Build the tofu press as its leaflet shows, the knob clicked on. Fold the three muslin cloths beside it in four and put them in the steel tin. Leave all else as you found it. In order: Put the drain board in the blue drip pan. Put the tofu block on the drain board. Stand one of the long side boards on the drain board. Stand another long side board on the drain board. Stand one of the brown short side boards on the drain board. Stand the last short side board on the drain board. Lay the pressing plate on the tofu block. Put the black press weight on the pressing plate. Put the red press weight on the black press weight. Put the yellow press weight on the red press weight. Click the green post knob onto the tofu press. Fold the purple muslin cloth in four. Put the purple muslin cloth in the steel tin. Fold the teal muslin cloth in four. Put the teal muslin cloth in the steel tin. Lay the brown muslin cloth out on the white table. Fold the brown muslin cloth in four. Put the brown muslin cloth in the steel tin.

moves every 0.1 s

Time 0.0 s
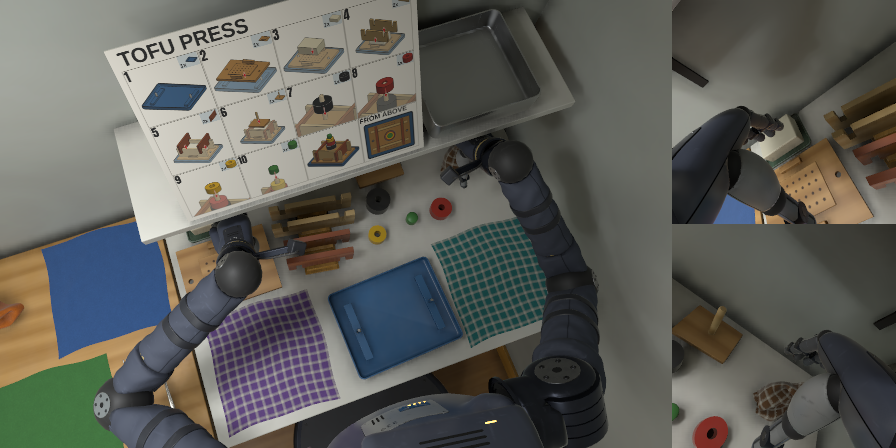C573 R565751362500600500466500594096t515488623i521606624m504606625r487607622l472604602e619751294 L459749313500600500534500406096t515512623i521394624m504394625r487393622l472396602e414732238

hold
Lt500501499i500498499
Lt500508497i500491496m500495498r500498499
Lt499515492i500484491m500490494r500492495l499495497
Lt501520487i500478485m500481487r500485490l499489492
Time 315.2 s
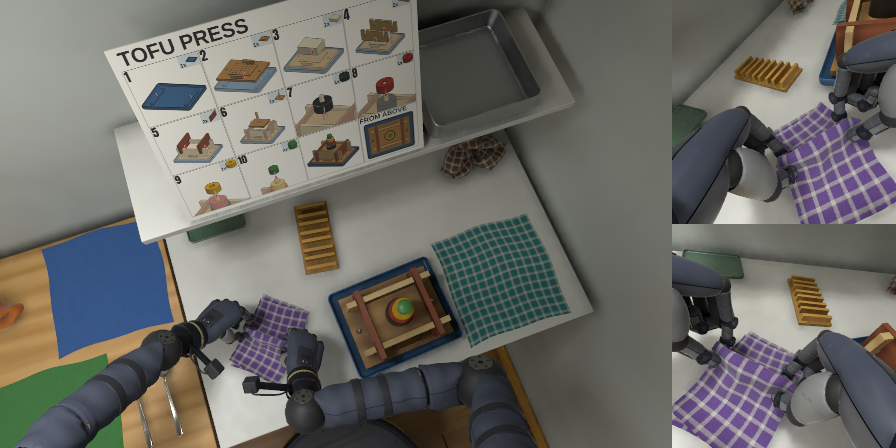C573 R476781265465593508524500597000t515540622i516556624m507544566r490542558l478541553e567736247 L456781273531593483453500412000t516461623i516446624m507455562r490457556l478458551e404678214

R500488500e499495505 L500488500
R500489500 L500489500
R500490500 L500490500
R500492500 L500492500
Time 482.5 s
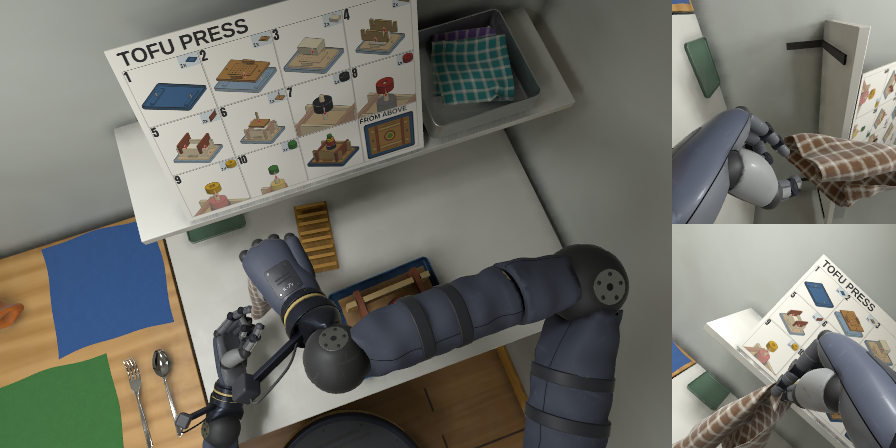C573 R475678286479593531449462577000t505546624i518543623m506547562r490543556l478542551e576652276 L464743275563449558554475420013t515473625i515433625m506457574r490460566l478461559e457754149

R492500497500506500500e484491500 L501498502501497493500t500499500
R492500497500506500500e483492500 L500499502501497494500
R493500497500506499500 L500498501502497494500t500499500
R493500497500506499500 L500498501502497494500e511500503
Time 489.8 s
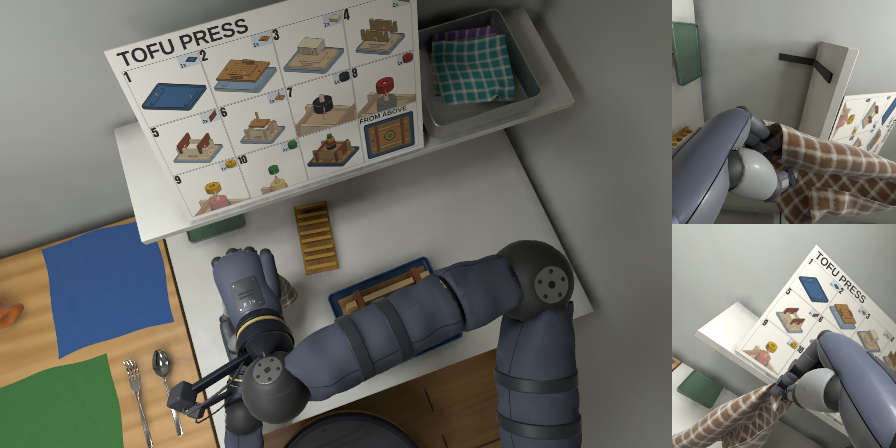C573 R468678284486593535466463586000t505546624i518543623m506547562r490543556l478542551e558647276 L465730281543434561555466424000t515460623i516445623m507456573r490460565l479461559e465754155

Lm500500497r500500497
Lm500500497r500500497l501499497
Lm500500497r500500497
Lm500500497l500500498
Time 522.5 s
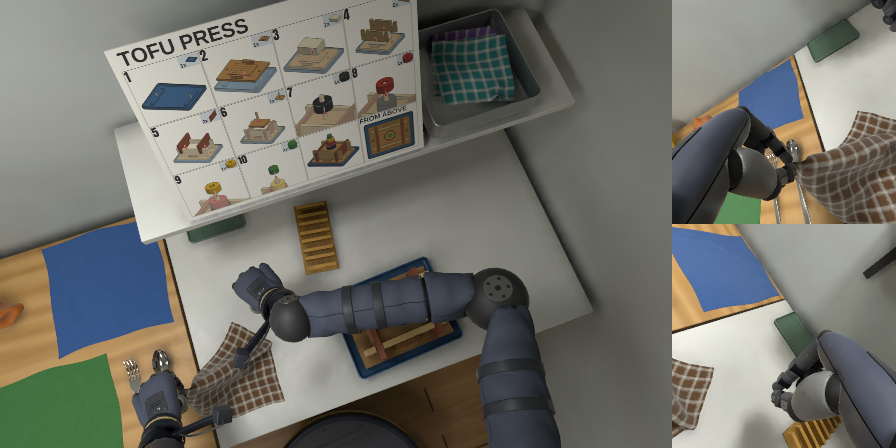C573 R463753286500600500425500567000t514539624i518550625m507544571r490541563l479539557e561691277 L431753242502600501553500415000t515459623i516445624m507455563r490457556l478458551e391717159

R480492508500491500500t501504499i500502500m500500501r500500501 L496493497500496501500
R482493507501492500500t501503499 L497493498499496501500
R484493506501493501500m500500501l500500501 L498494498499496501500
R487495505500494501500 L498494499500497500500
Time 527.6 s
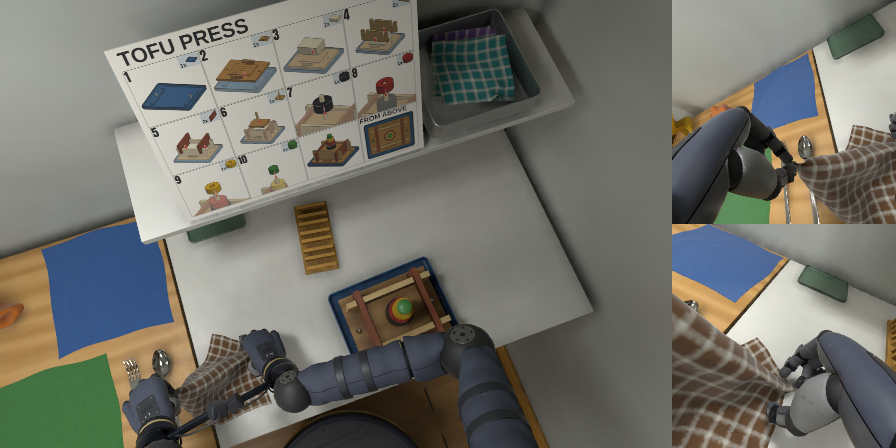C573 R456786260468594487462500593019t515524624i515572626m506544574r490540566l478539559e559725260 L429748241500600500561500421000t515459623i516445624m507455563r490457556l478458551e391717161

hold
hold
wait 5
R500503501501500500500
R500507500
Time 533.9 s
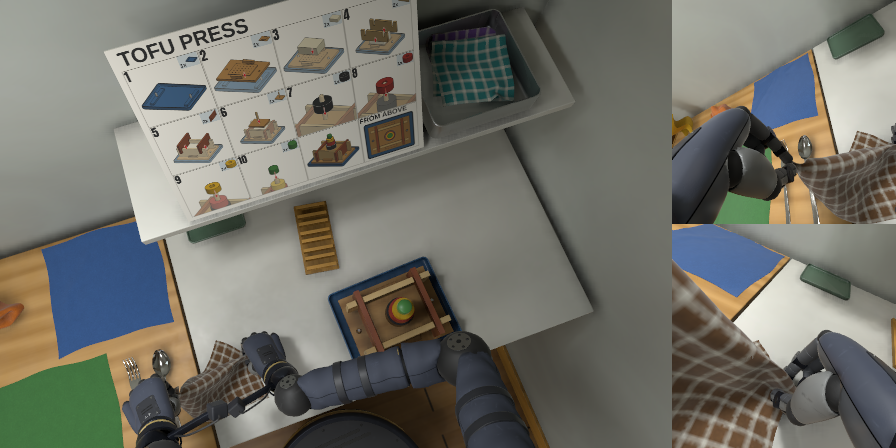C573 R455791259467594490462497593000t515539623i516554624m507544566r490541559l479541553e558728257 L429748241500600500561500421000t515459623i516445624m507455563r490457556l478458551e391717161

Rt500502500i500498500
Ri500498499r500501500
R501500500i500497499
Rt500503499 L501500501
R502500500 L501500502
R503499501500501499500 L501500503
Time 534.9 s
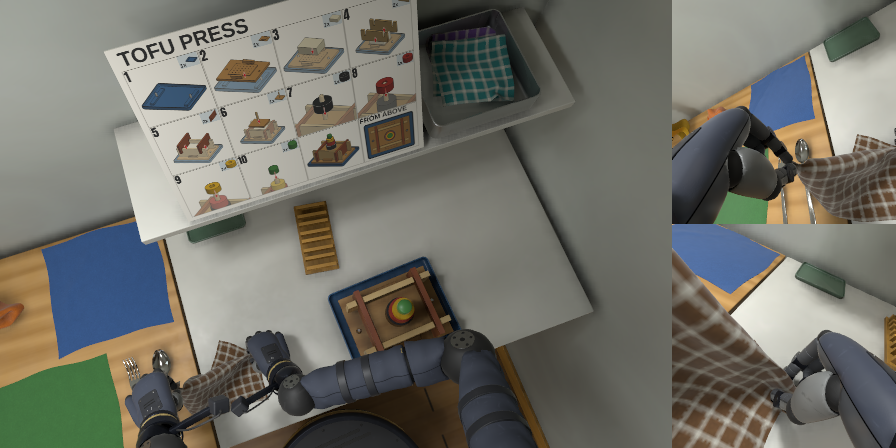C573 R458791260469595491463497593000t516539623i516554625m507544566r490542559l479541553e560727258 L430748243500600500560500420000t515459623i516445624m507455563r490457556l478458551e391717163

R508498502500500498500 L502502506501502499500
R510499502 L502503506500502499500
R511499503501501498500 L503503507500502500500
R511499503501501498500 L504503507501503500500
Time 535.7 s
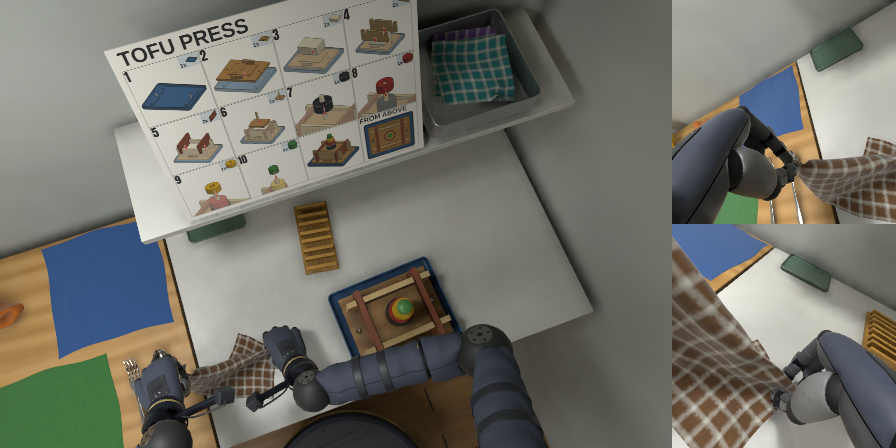C573 R468790263474596493464498593000t516539623i516554625m507544566r490542559l479541553e566725260 L432751249502600502554500416000t515459623i516445624m507455563r490457556l478458551e393719166

R514499504501501498500e509495503 L504508509500503500500
R516499504501501498500e511494504 L504510509501503500500
R518499505501501497500 L504513510501503499500
R519499505 L505516510501503499500
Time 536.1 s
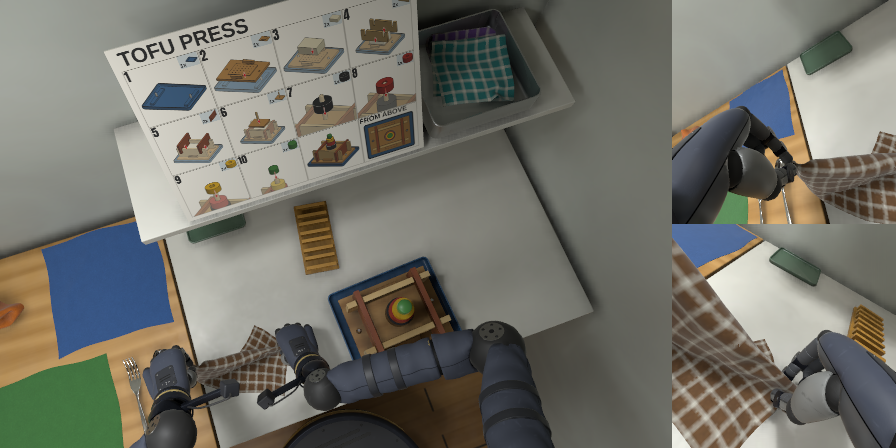C573 R476789265478597495466497594000t516539623i516554625m507544566r490542559l479541553e571723261 L434757254504600502550500413000t515459623i516445624m507455563r490457556l478458551e395721167

R520499506500500497500 L505518510501503499500e504503504
R519499505500501497500 L504520510501503499500
R517499505501501497500 L503520509501503500500
R515500504501501497500 L504520506501503500500
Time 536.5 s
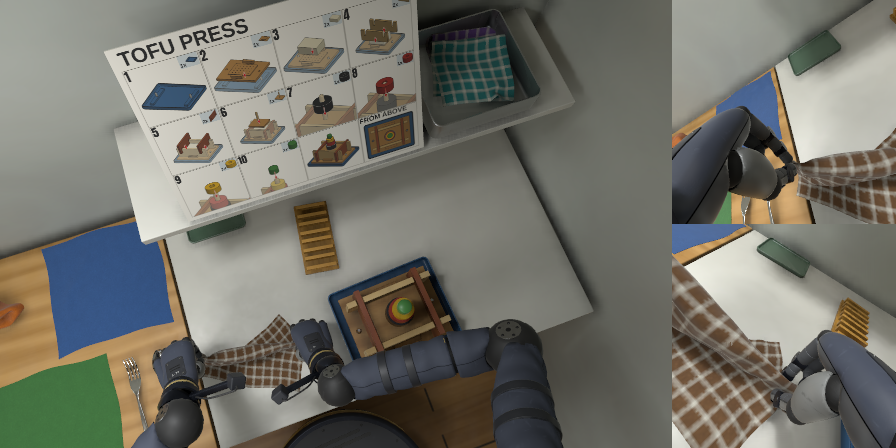C573 R484789267482598496466498594000t516539623i516554625m507544566r490542559l479541553e577721262 L436765258504600503546501411000t515459623i516445624m507455563r490457556l478458551e397723168

R512500503 L504519504501503499500
R510500501501500498500 L502517502501503499500
R506500500501500498500 L501511501
hold
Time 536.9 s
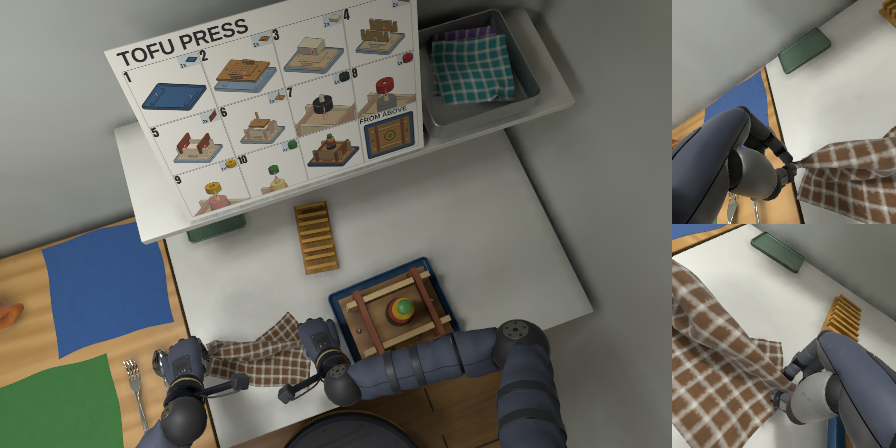C573 R487789268484599497467498594000t516539623i516554625m507544566r490542559l479541553e580720261 L437771259505600504543501410000t515459623i516445624m507455563r490457556l478458551e398725167

hold
hold
L500500499500501500500
L500502499
R501499500500500499500 L501503499500501499500
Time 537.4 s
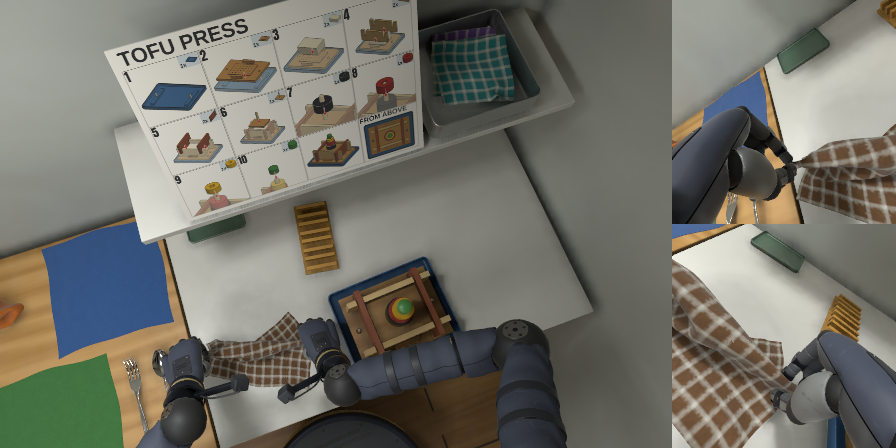C573 R487789268485599497467498594000t516539623i516554625m507544566r490542559l479541553e580720261 L437772259506600504542501409000t515459623i516445624m507455563r490457556l478458551e398725167

L501504499500502499500
R501500500501501499500 L500505499501502499500
R502500500501501498500 L501506499501502499500
R502500500e497497503 L502507499501503499500
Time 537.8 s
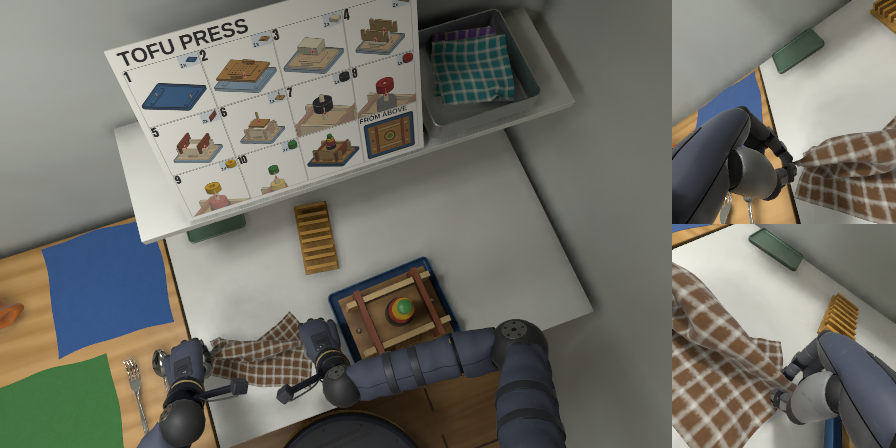C573 R488789268487599498468498595000t516539623i516554625m507544566r490542559l479541553e579720262 L437774258507600505540502408000t515459623i516445624m507455563r490457556l478458551e398725166

R502500500500500498500 L502508499501503499500
R502500500501501497500 L501510499501503499500
R502500499501501497500 L501510500501503499500
R502500499501501497500 L500511501
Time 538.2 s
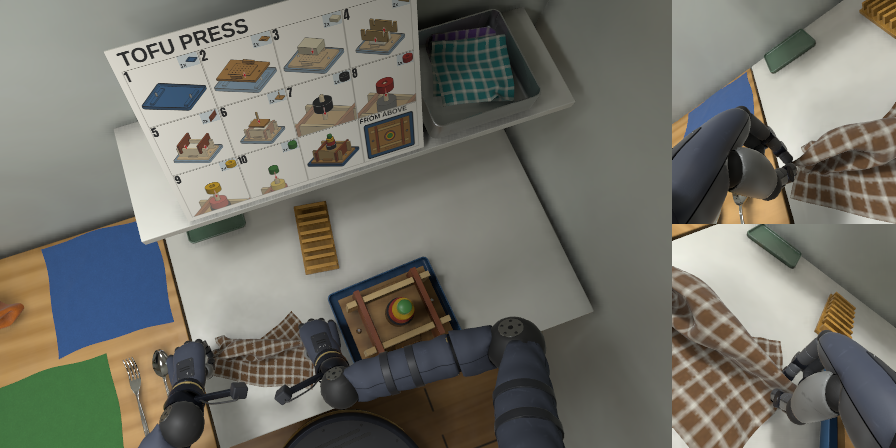C573 R489789268490600499468498595000t516539623i516554625m507544566r490542559l479541553e578719262 L438778258509599506535502406000t516459623i516445624m507455563r490457556l478458551e398725164

R503500500 L500511503501501500500
R503500500500500498500 L500510504
R503501500500500498500 L500509504
R502501500501501498500 L500507504
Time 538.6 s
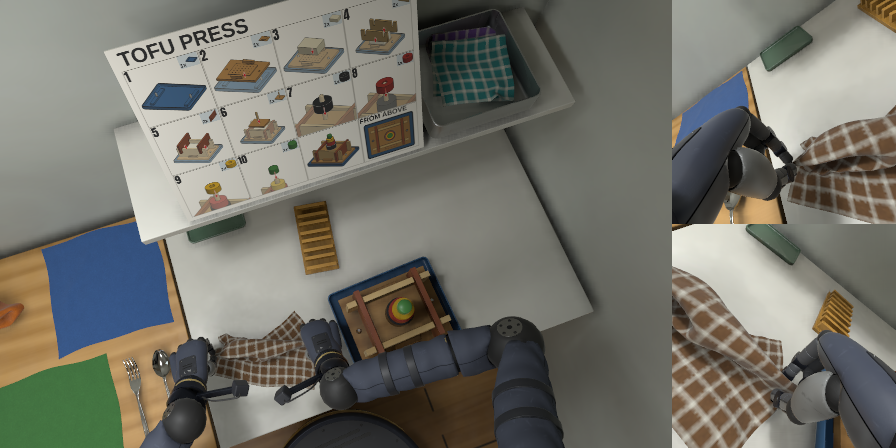C573 R490789268494600500469498595000t516539623i516554625m507544566r490542559l479541553e577719263 L438783260509599506534503406000t516459623i516445624m507455563r490457556l478458551e399727164

L499506503
R502500500 L499505502
R503501500 L499505502
R503501499 L500503502
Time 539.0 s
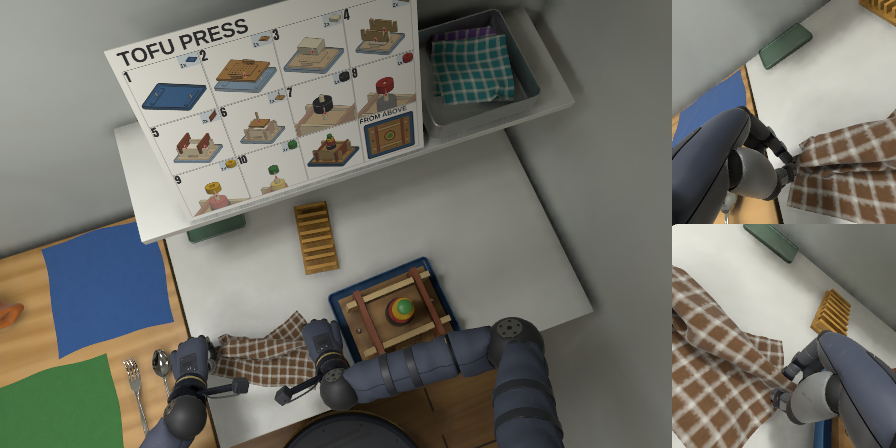C573 R491789268494600500470498595000t516539623i516554625m507544566r490542559l479541553e578720262 L437785261509599506534503406000t516459623i516445624m507455563r490457556l478458551e400728165

L500502501
hold
R500500500
L500500500
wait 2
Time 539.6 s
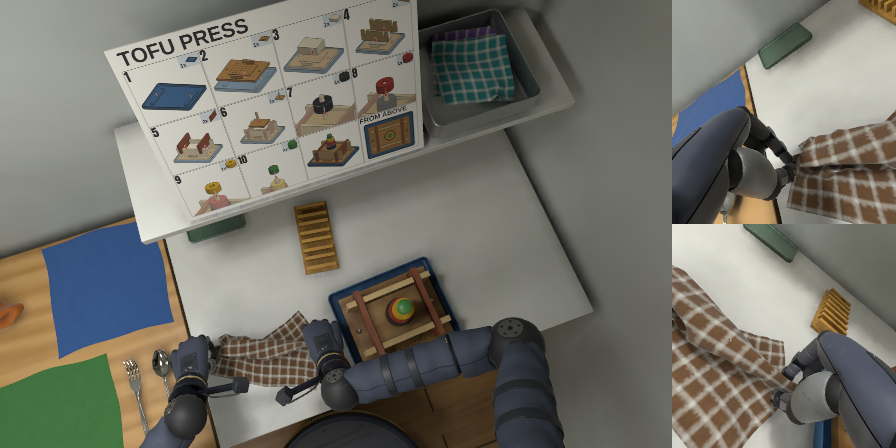C573 R491790268494600500470498595000t516539623i516554625m507544566r490542559l479541553e578720262 L437786261509599507534503406000t516459623i516445624m507455563r490457556l478458551e401728165

Lt501497499i501504499m500500502r500501502l500501501
Lt500505501i500497501m500501506r500501504l501502505
Lt500511501i499492501m500503508r500502508l500501506
Lt499512501i498490501m499501508r500501505l501502507
Li499493501
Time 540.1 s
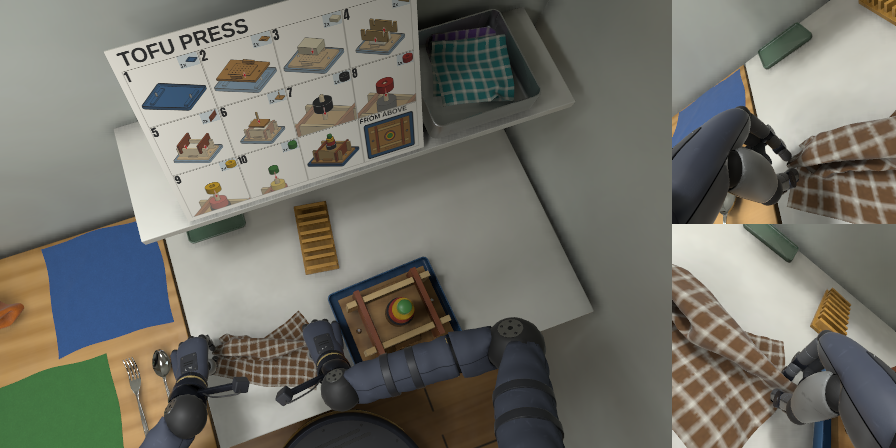C573 R491790268494600500470498595000t516539623i516554625m507544566r490542559l479541553e578720262 L437786261509599506534503406002t516466624i516440625m507457569r490459562l478460556e401728165

Lt499503501m500499503r500500502
Lm500500502l500500501
Lr500500502l500500501
Lt501500500i500501500r500500502
L499500499
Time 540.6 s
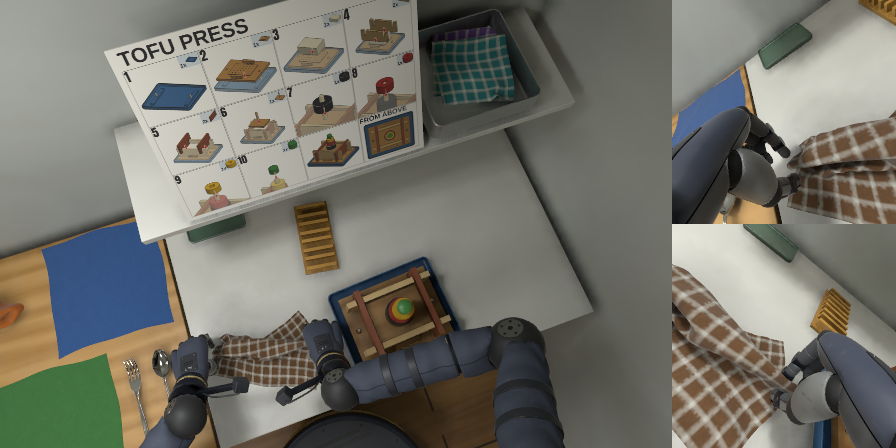C573 R491790268494600500470498595000t516539623i516554625m507544566r490542559l479541553e578720262 L437786261509599507534503406010t515471625i515435626m506457574r490460565l478461560e401728165

L498498498
L497496498t500499500i500501500
L496494497t500495499i500505499l500500499
L495492495t500499500i500501500l501500500
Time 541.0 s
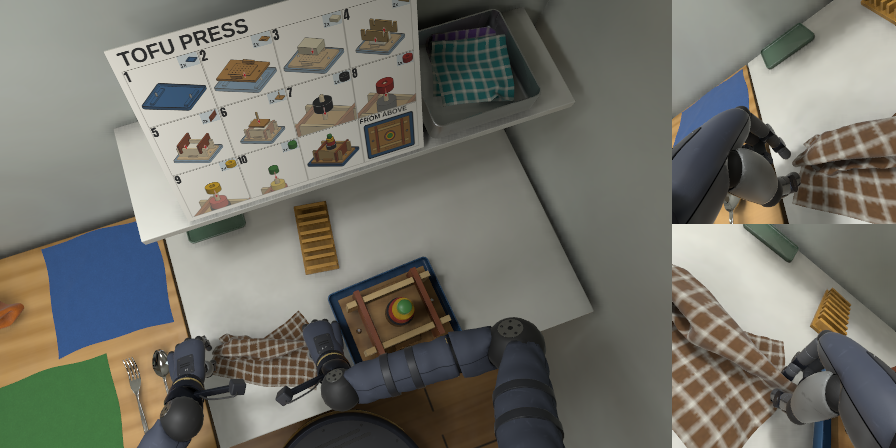C573 R491790268494600500470498595000t516539623i516554625m507544566r490542559l479541553e578720262 L436784260509599507534503406006t515469624i516438625m506457574r490460566l478461559e399727164

L495491493e492491496
L498492493
L501496493
L504499492
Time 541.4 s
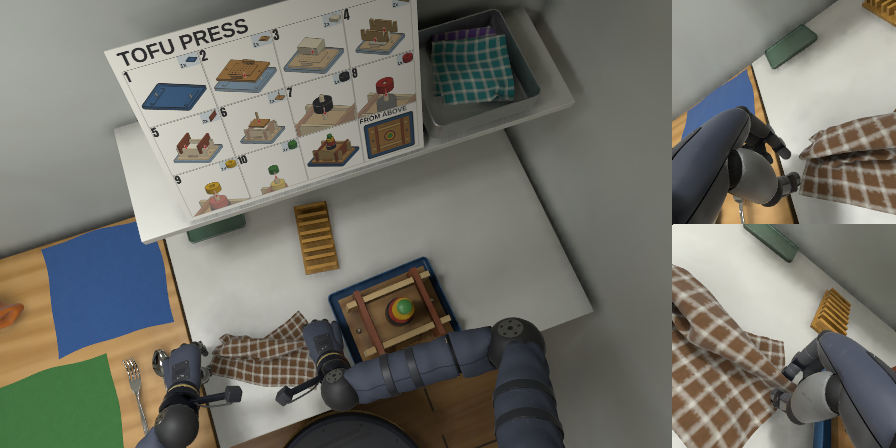C573 R491790268494600500470498595000t515539623i516554625m507544566r490542559l479541553e578719262 L435781257509599507534503406008t515470624i516437626m506457574r490460566l479461560e397725162

L507502491
L509505491t500499500i500501500
L509505493
L508504494
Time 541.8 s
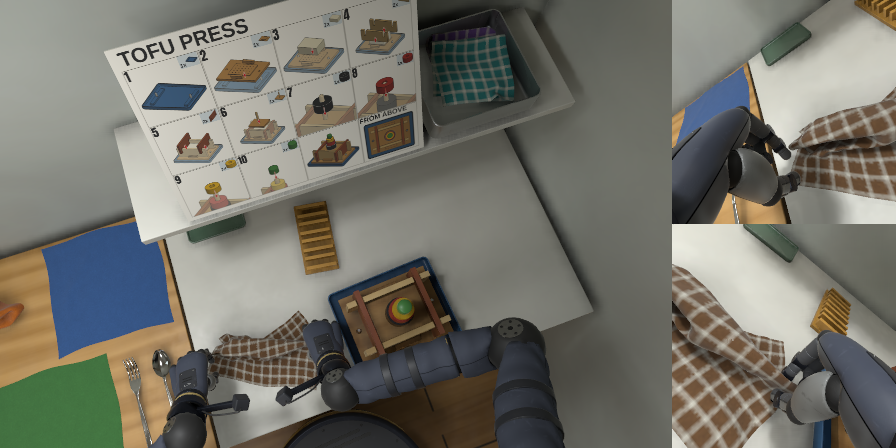C573 R491790268494600500470498595000t516539623i516554625m507544566r490542559l479541553e578719262 L439783254509599507535503406007t515469624i516438626m506457574r490460566l479461560e398726160

hold
hold
hold
L500504498494501499500
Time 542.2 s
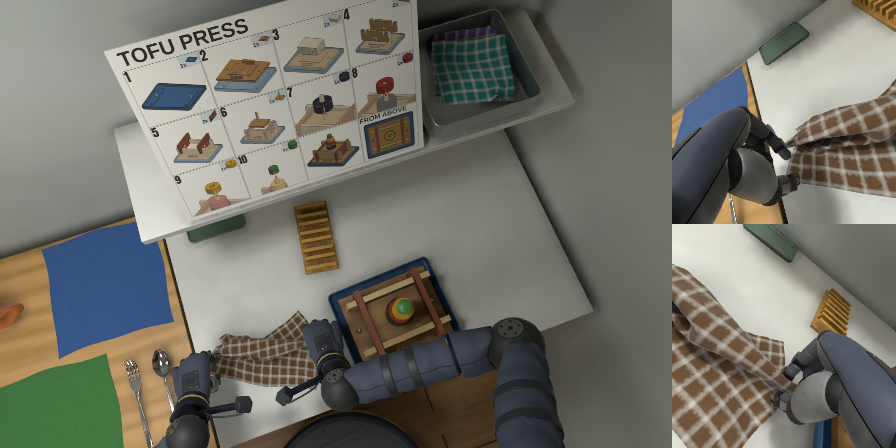C573 R491790268494600500470498595000t516539623i516554625m507544566r490542559l479541553e578719262 L439783253509599506534502406006t515469624i516438626m506457574r490460566l479461560e398727160

L499508497489501498500
L498510497489500498500
L498510497490500499500
L499509497493500499500
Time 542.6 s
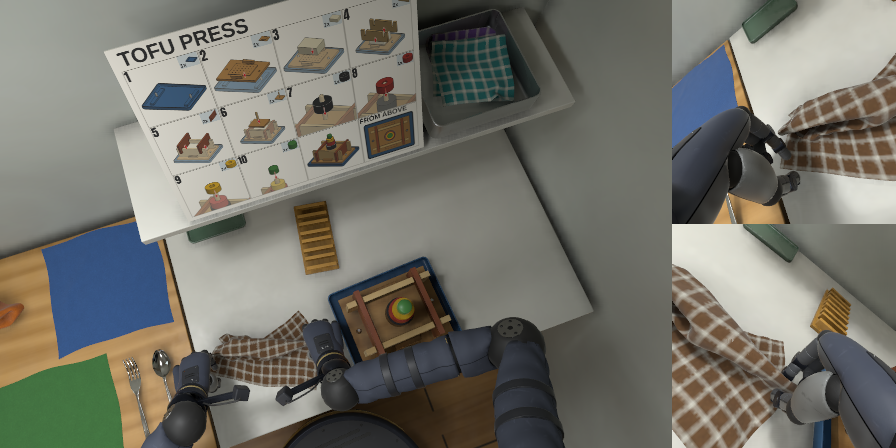C573 R491790268494600500470498595000t516539623i516554625m507544566r490542559l479541553e578719262 L439788251512599490534486407006t515469624i516438626m506457574r490460566l479461560e398726164

L500506499496500499500
L500506500
L499506501
L499507501
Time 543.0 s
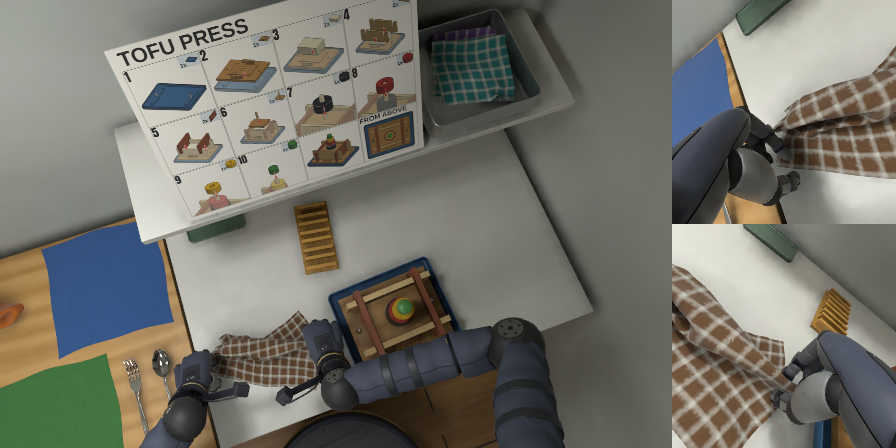C573 R491790268494600500470498595000t516539623i516554625m507544566r490542559l479541553e578719262 L439790251512598487534484407006t515469624i516438626m506457574r490460566l479461560e399727165

L500506501
L500504500
Li499497500
L501503496
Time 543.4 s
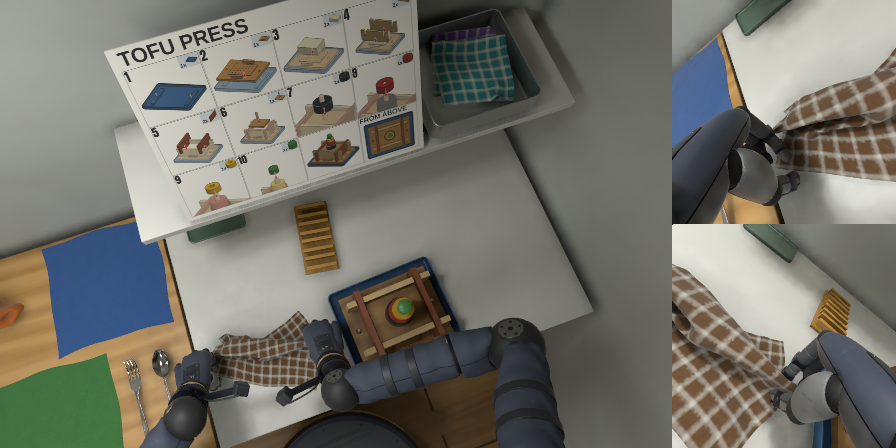C573 R491790268494600500470498595000t516539623i516554625m507544566r490542559l479541553e578719262 L439791251512599488534485407006t515469624i516440625m506457574r490460566l479461560e400727165

L502503493i499496501
L503503490
L504503487i499496501
L505504485
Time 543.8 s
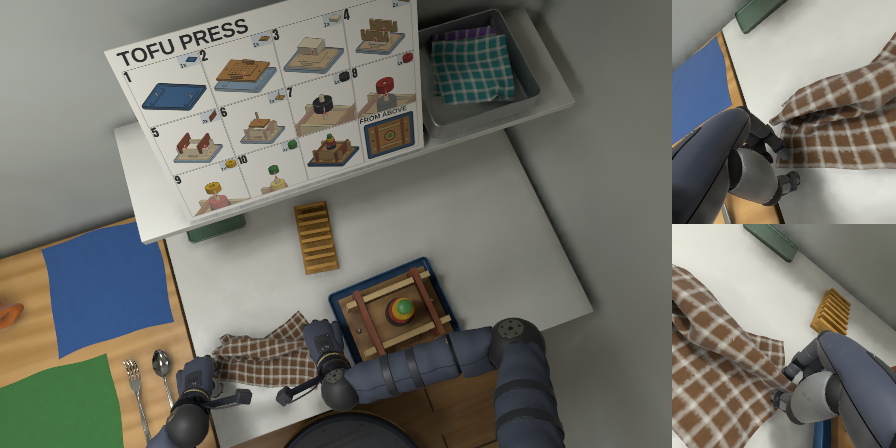C573 R492790268494600500470498595000t516539623i516554625m507544566r490542559l479541553e578719262 L440791247512599488534485407007t515469624i515438625m506456574r490460566l479461560e399727163

L505504484
L506504484
L506504484e498499492
L506504484i499498501e498499493
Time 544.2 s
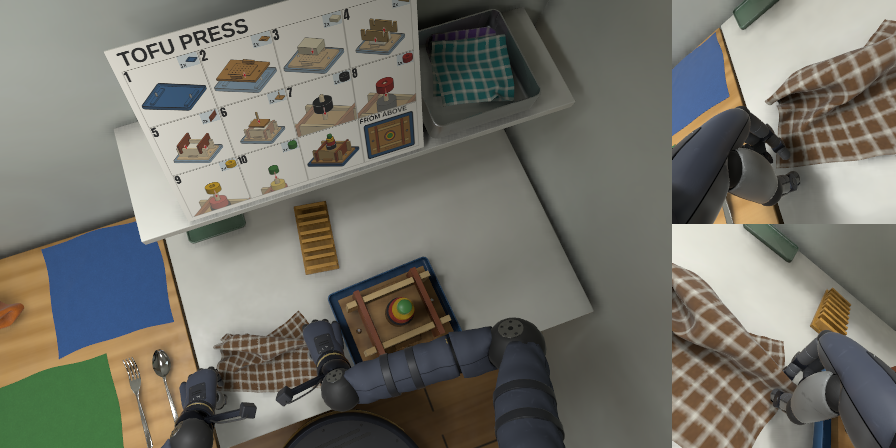C573 R492790268494600500470498595000t515539623i516554625m507544566r490542559l479541553e578720262 L443791242512599489534485407007t515469624i515437625m506456574r490460566l479461560e399727159

L507504484e499500493
L508504484
L508504485
L509504485
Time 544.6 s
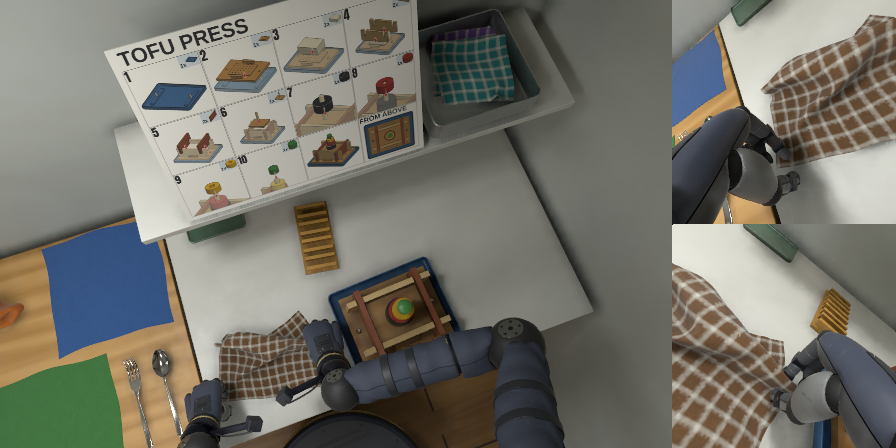C573 R491790268494600500470498595000t515539623i516554625m507544566r490542559l479541553e578720262 L446791236512599489534485407007t515469624i515437626m506456574r490460566l479461560e398727156

L509504485
L509504485i500499500
L509504486
L510504486
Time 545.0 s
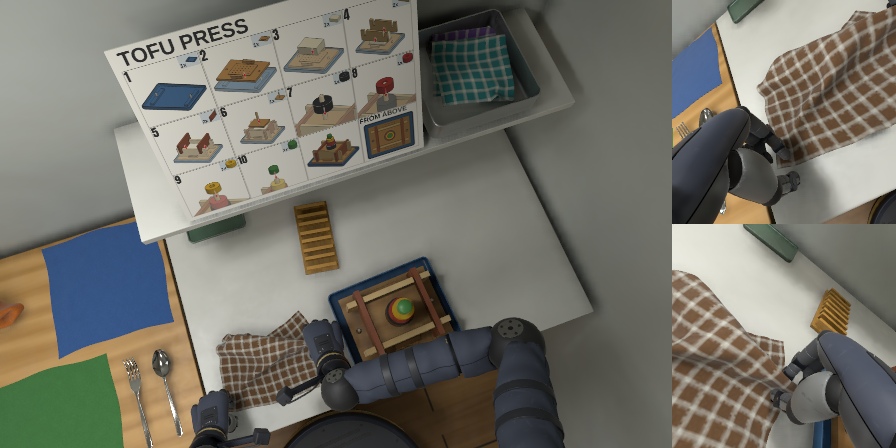C573 R491790268494600500470498595000t515539623i516554625m507544566r490542559l479541553e578720262 L449791231512599489534485407007t515469624i515438625m506456574r490460566l479461560e399728153

L510504487i500499501
L509504488
L508504490
L507504492i499499500
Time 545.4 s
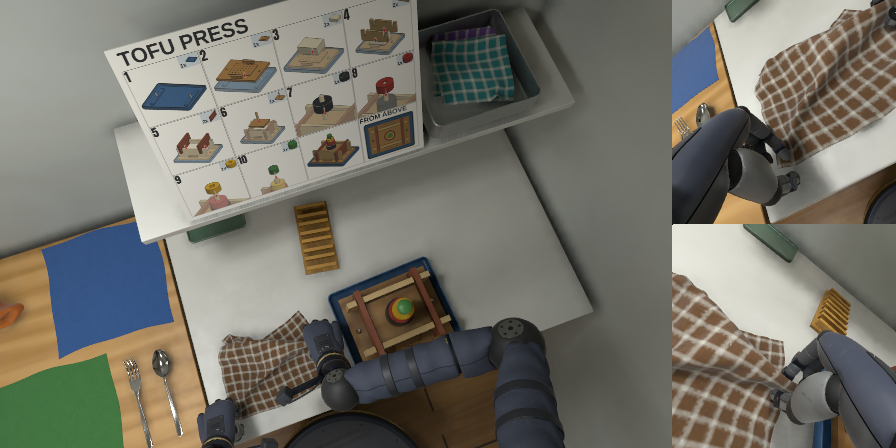C573 R492790268494600500470498595000t515539623i516554625m507544566r490542559l479541553e578720262 L453791227512599489534485407006t515469624i515438626m506456574r490460566l479461560e400729151

L505504493
L503504495
Li499498500
hold
hold
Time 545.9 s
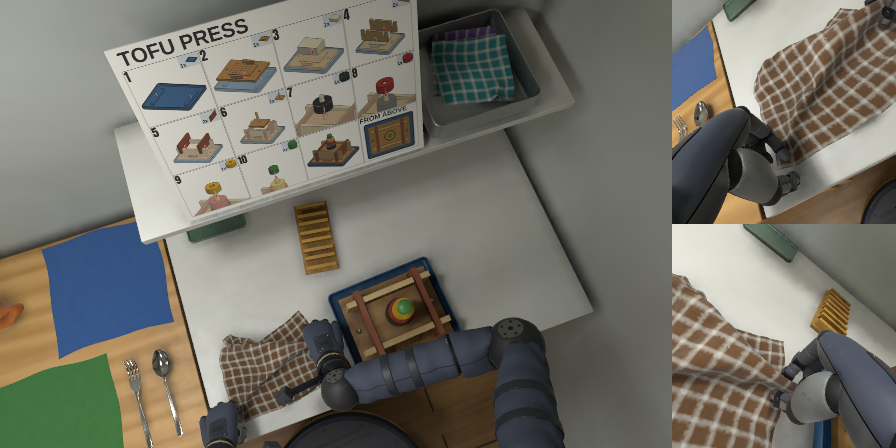C573 R491790268494600500470498595000t515539623i516554625m507544566r490542559l479541553e578720262 L454791226512599488534485407006t515469624i515439625m506456574r490460566l479461560e400729150

L500498498t500503500i499494500
L499491499t500504500i499492501
L497486503t500506500i499491500
L497484505501500500500i500497500
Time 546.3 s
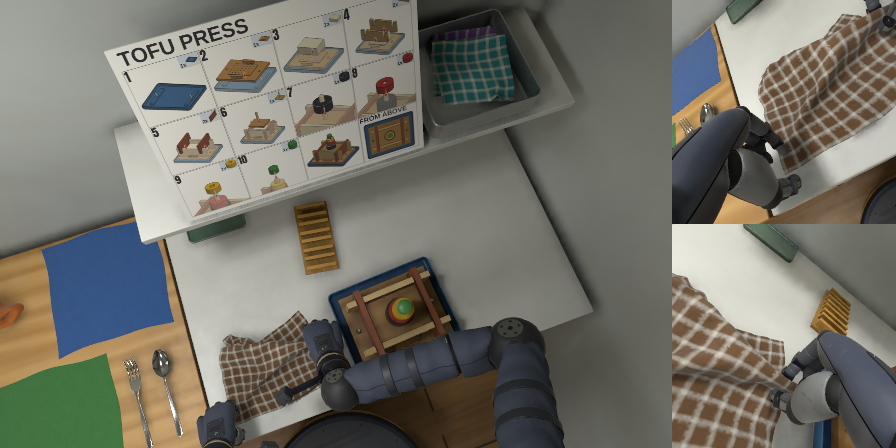C573 R491790268494600500470498595000t515539623i516554625m507544566r490542559l479541553e578720262 L453788226512598488534484407013t515472624i515431626m506456574r490460566l479461560e399728151

L495487509503500500500t500505500i500498500
L493490513504500500500t500504500i500498500e494493504
L491492516504500499500i500498500
L491494517505500499500t500503500i500497500
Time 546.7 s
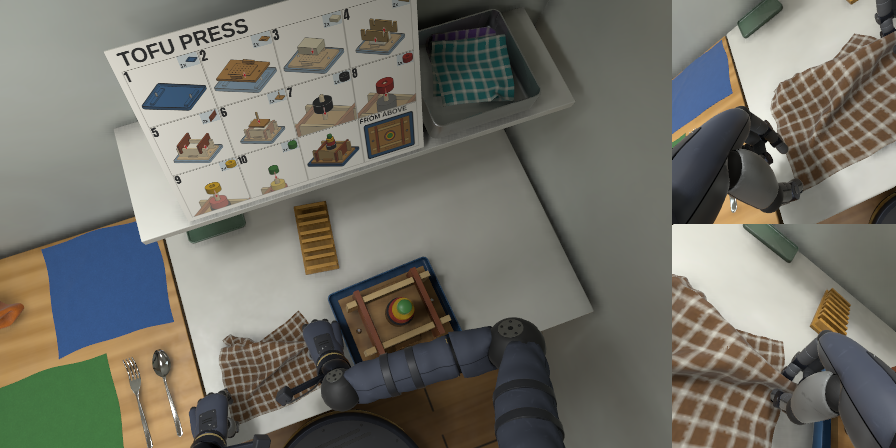C573 R491790268494600500470498595000t515539623i516554625m507544566r490542559l479541553e578719262 L450782233513599494534490406020t515478624i515428625m506456574r490460566l479461560e397726152

L491494517505500499500
L491494516505500499500t500503500i500498500
L491494516505499499500
L491494517506499499500t500503500i500498500
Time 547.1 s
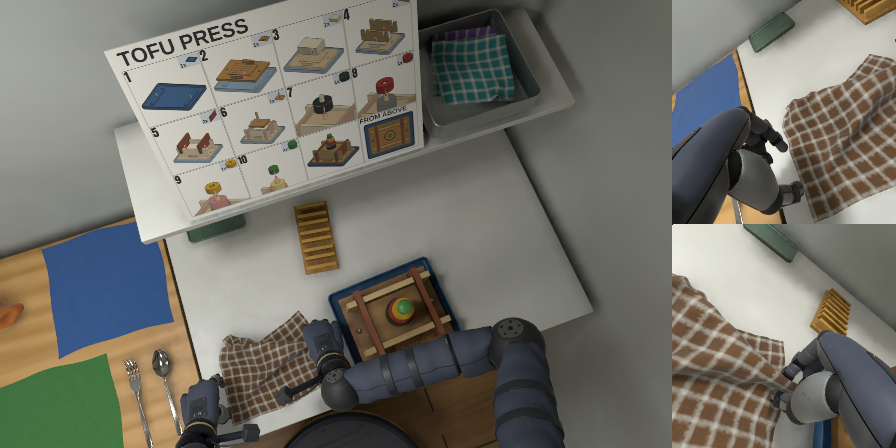C573 R491790268494600500470498595000t515539623i516554625m507544566r490542559l479541553e578719262 L446780239514599500534495406024t515480624i515426626m506456574r490460566l479461560e396725153

L491494518506500499500i500498500
L491495516505500500500t500502500i500498500
L492496514504500500500
L495496511503500499500
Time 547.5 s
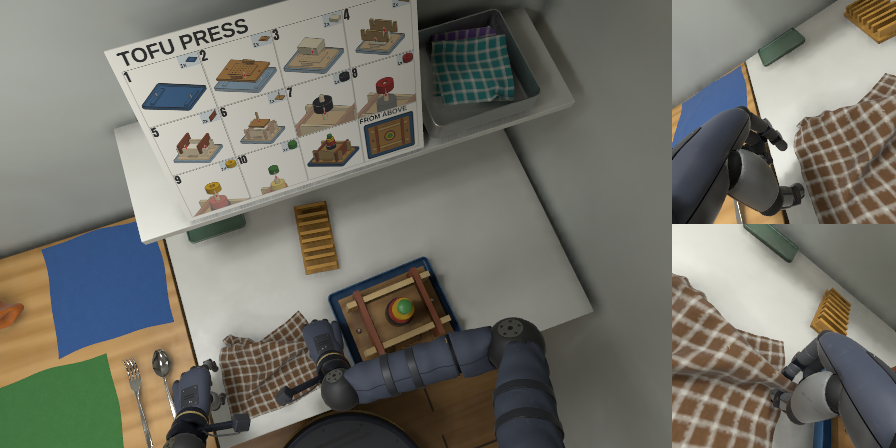C573 R491790268494600500470498595000t515539623i516554625m507544566r490542559l479541553e578719262 L443778246515599507534502406027t515482624i515424626m506456574r490460566l479461560e396724154

L497497506
L499499502501500500500
hold
hold
